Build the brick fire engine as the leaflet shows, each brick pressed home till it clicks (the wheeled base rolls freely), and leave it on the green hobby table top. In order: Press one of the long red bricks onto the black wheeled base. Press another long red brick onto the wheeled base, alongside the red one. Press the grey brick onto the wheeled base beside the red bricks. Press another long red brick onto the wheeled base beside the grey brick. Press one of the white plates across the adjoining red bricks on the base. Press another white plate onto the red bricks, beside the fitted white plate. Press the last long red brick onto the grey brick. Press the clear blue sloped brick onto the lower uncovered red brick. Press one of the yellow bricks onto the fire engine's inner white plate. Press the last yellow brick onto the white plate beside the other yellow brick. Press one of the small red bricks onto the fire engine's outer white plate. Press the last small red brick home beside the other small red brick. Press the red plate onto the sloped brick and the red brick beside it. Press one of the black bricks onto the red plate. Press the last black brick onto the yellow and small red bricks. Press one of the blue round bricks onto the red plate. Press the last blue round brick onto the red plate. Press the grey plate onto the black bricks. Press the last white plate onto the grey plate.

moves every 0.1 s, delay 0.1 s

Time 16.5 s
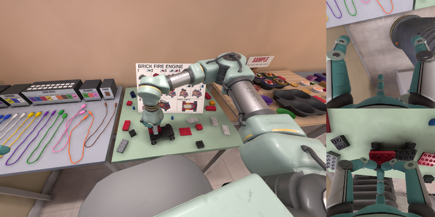C545 R489613330500600501597500474006t500484631i508504631m493504631e558542342 L392558268500600500589500546142t500582647i571459647m429459647e359530214 E482545

R500501502t500502501i503502502m497502502
R500501502t500501500i499499500m500500499
R500501502t500503499i495497497m505497497
R501501502t500500501i501500500m499501500
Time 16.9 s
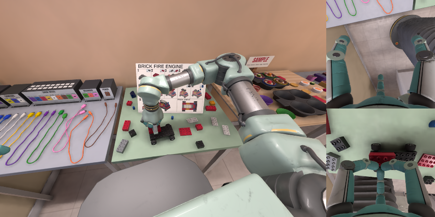C545 R489614331500600501597500474003t500487631i507504631m493504630e557542342 L392558268500600500589500546142t500582647i571459647m429459647e359530214 E482545

R501501502t500501502i503502502m497502503
R501501501499500500500t500500502m496503503
R501501501
R500501501
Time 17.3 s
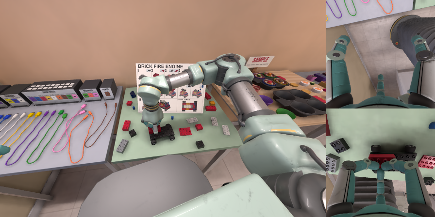C545 R489615332500600500597500474007t500488633i510506632m490506633e557543342 L392558268500600500589500546142t500582647i571459647m429459647e359530214 E482545

hold
R500501501
R501502500
R501505500
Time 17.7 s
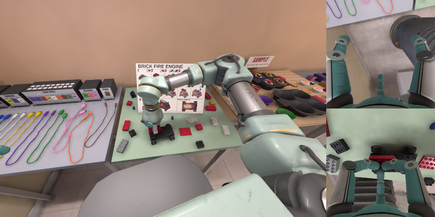C545 R489615332500600500597500474008t500488633i510506632m490506633e557543342 L392558268500600500589500546142t500582647i571459647m429459647e359530214 E482545

R502509499
R501512499
R502516499
R502518500
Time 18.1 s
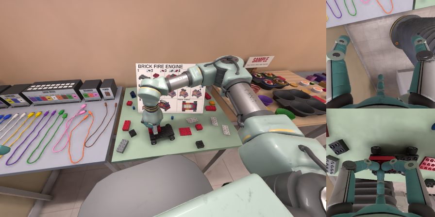C545 R488617333500600500597500474006t500489631i509505630m490506631e557545343 L392558268500600500589500546142t500582647i571459647m429459647e359530215 E482545

R502518500i502501503
Ri502502503m498501503
R503516500t500499501i500500501m500499501
Rt500501500i497498499m503497499
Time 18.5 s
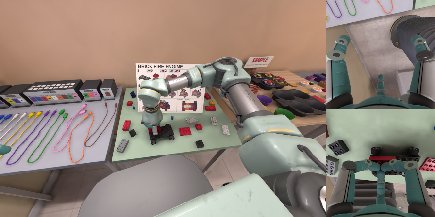C545 R488618333499600501597501475004t500490629i507505629m491506629e557545344 L392558268500600500589500546142t500582647i571459647m429459647e359530216 E482545

Rt500503500i495497498m506496498
Rt500504501i494496498m505496499
Rt500504500i494496497m506496498
Ri494496498
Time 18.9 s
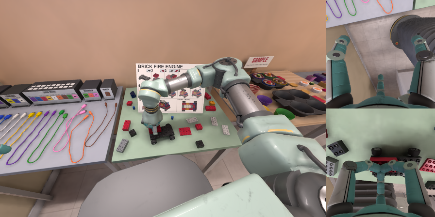C545 R488618333499600501597501475000t500492627i506504627m493504627e557546344 L392558268500600500589500546142t500582647i571459647m429459647e359530216 E482545

Rm505497499
R504510499t500502501i495497499m504497500
R504503499
R504500499i496498499
R503498499t500501501i496498499m503498500
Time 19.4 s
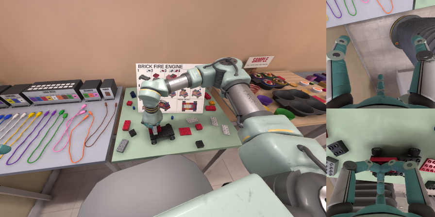C545 R488618333499600500597501474000t500492628i506503628m493504628e557545343 L392558268500600500589500546142t500582647i571459647m429459647e359530215 E482545

R502495499i497499499m502499500
R502490499t500498502i501501501m499501502
R500485499500499500500t500490503i509506503m491505503
R499481500500498500500t500480503i518511503m482510504
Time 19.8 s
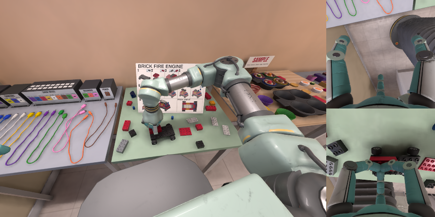C545 R489616332500600500597500474002t500490630i507504630m493504629e557543342 L392558268500600500589500546142t500582647i571459647m429459647e359530214 E482545

R495481501500494500500t500477505i524514508m476514508
R491484503500490500500t500479511i525514515m475514515
R487488504500485500500t500479512i520511512m481511512
R484493505500482500500t500486509i512507507m488507507
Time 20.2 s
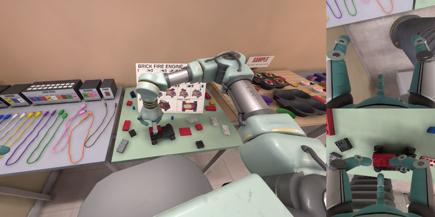C545 R487611333500600500598500482061t500463640i534520643m466520643e555539342 L392558268500600500589500546142t500582647i571459647m429459647e359530214 E482545

R482496505500480500500t500492504
R481498506500479500500
R481499506501479500500
R481499506501479501500t500499500
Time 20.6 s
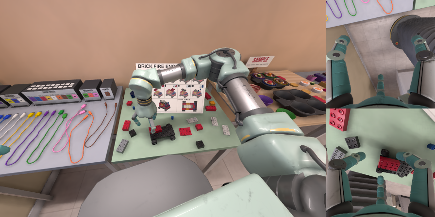C545 R480610335501600500600500505081t500452647i542524646m458524646e548538342 L392558268500600500589500546142t500582647i571459647m429459647e359530214 E482545

R481499506500479501500
R481499506500479501500
R481499506500479500500
R481499506500479500500
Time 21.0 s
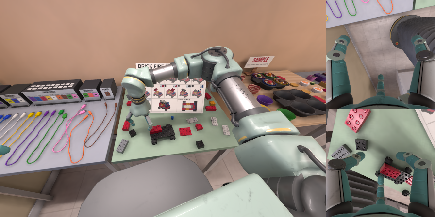C545 R474610337500600500596500529081t500451647i542524647m458524646e542537341 L392558268500600500589500546142t500582647i571459647m429459647e359530214 E482545

R481499506500479500500
R481499506500479500500
R481499505501479500500
R481499506501479501500
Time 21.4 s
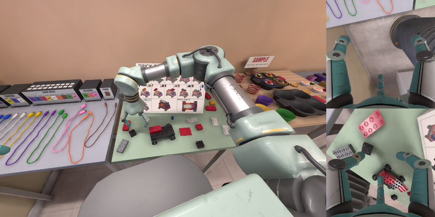C545 R467610340501600499586500552081t500451647i542524647m458524646e535536340 L392558268500600500589500546142t500582647i571459647m429459647e359530214 E482545

R481499506501479501500
R481500506500479501500
R482504506500479500500
R482510506500480500500
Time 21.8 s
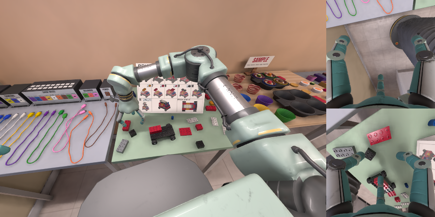C545 R460610342500600500570500571081t500451647i542524647m458524646e528536339 L392558268500600500589500546142t500582647i571459647m429459647e360530214 E482545

R484516505500482500500
R486520504500485500500
R491520503500489500500
R495515501
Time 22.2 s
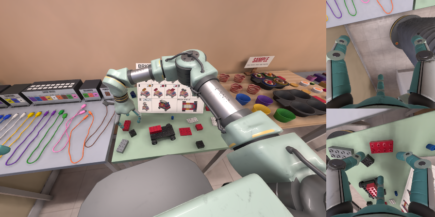C545 R454616344500600500554500584081t500451647i542524647m458524646e522540337 L392558268500600500589500546142t500582647i571459647m429459647e360530214 E482545

R499509500501497501500
hold
R501501499
R501500499500500500500
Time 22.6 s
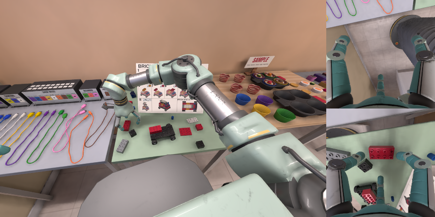C545 R453619344500600500551500586081t500451647i542524647m458524646e521542337 L392558268500600500589500546142t500582647i571459647m429459647e360530214 E482545

hold
hold
hold
hold
